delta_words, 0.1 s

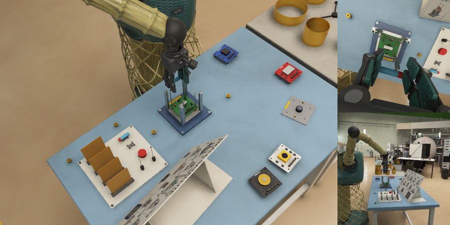R -49 960 800, 0 100 -2, -77 -1 -64, 49. Base. Camera 2056, -7 82 57, 100 8 0

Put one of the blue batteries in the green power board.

R right 16 down 22 away 12 tipaway 1 close 10 B500500500
